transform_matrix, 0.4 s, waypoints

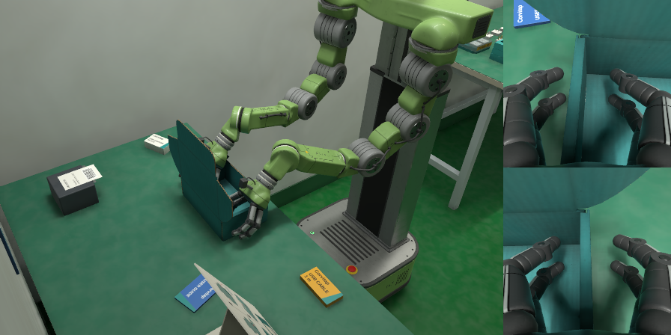R 726 -96 838, 74 -1 -67, -1 -100 0, 62, tips 18 -39 147, 18 39 147, -18 39 147, -18 -39 147. L 724 133 833, 75 4 -66, 4 -100 -2, 54, tips 18 34 147, 18 -36 146, -18 -36 147, -18 37 147. Base. Camera 1249 985 1830, -45 -65 -62, -83 56 1
right matrix: 0.669 -0.008 0.743 0.726 -0.002 -1.000 -0.009 -0.096 0.743 0.005 -0.669 0.838; gripper: 0.062; thumb: 0.018 -0.039 0.147; index: 0.018 0.039 0.147; middle: -0.018 0.039 0.147; ring: -0.018 -0.039 0.147
left matrix: 0.659 0.038 0.751 0.724 0.013 -0.999 0.039 0.133 0.752 -0.016 -0.659 0.833; gripper: 0.054; thumb: 0.018 0.034 0.147; index: 0.018 -0.036 0.146; middle: -0.018 -0.036 0.147; ring: -0.018 0.037 0.147
base: 0.000 0.000 0.000

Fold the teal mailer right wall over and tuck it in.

right matrix: 0.657 -0.003 0.754 0.725 -0.005 -1.000 0.000 -0.097 0.754 -0.004 -0.657 0.834; index: 0.018 0.040 0.147; middle: -0.018 0.040 0.146
left matrix: 0.656 0.000 0.755 0.724 0.000 -1.000 0.000 0.137 0.755 0.000 -0.656 0.833; gripper: 0.062; thumb: 0.018 0.038 0.147; index: 0.018 -0.040 0.147; middle: -0.018 -0.040 0.147; ring: -0.018 0.040 0.147
